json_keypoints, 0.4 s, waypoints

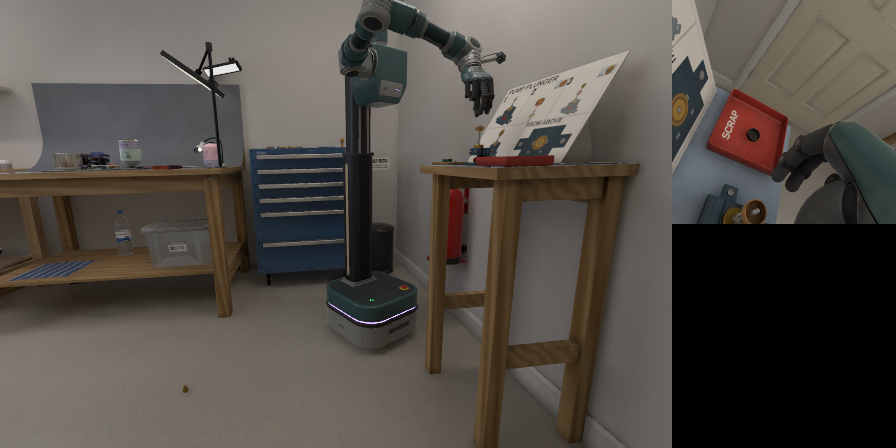R 585 -89 1021, 1 1 -100, 77 -63 0, 35, tips 16 21 125, 23 72 125, 6 72 125, -10 40 65, -21 39 59. Base. Camera 1120 -1023 884, -79 57 -20, 59 81 -2
{"arm": {"points": [584.5, -90.8, 1141.4, 564.0, -71.9, 1021.5, 606.8, -107.0, 1021.4], "thumb": [15.5, 21.5, 124.8], "index": [23.4, 72.0, 125.4], "middle": [5.8, 71.7, 125.0], "ring": [-10.1, 40.2, 65.4], "little": [-21.2, 39.4, 59.4]}, "base": [0.0, 0.0, 0.000]}

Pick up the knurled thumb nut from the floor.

{"arm": {"points": [585.1, -90.5, 1139.7, 584.2, -62.0, 1019.9, 586.6, -117.0, 1019.5], "thumb": [15.6, 21.8, 124.8], "index": [23.9, 71.9, 125.4], "middle": [5.8, 71.8, 125.0], "ring": [-10.1, 40.2, 66.4], "little": [-20.8, 39.0, 59.2]}}
